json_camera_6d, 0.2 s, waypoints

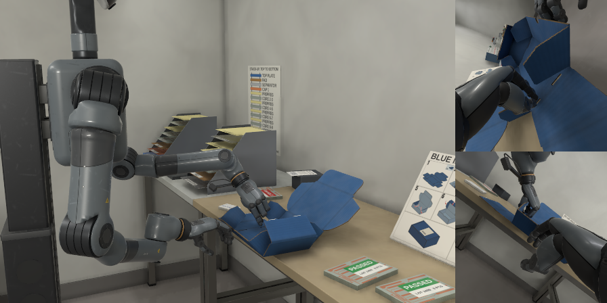R -32 284 1471, 47 76 45, 70 -63 33, 41, tips 17 18 124, 26 75 125, 6 75 125, -15 76 121. L 110 230 1617, 43 85 30, -37 -13 92, 0, tips 15 -41 123, 24 -50 124, 6 -44 68, -13 -41 60. Base. Camera 1344, -2 -98 -18
{"right": {"position": [-0.032, 0.284, 1.471], "rotation": [-0.534, -0.161, 0.830, 0.701, -0.634, 0.328], "gripper": 0.041, "thumb": [0.017, 0.018, 0.124], "index": [0.026, 0.075, 0.125], "middle": [0.006, 0.075, 0.125], "ring": [-0.015, 0.076, 0.121]}, "left": {"position": [0.110, 0.230, 1.617], "rotation": [-0.823, 0.504, -0.260, -0.371, -0.132, 0.919], "gripper": 0.000, "thumb": [0.015, -0.041, 0.123], "index": [0.024, -0.050, 0.124], "middle": [0.006, -0.044, 0.068], "ring": [-0.013, -0.041, 0.060]}, "base": [0.000, 0.000, 0.000]}

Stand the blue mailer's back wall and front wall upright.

{"right": {"position": [-0.028, 0.278, 1.473], "rotation": [-0.534, -0.161, 0.830, 0.700, -0.634, 0.328], "gripper": 0.040, "thumb": [0.017, 0.017, 0.124], "index": [0.026, 0.075, 0.125], "middle": [0.006, 0.075, 0.125], "ring": [-0.015, 0.075, 0.121]}, "left": {"position": [0.107, 0.209, 1.613], "rotation": [-0.824, 0.504, -0.260, -0.371, -0.133, 0.919], "gripper": 0.001, "thumb": [0.016, -0.030, 0.124], "index": [0.025, -0.062, 0.126], "middle": [0.006, -0.044, 0.071], "ring": [-0.013, -0.041, 0.064]}, "base": [0.000, 0.000, 0.000]}
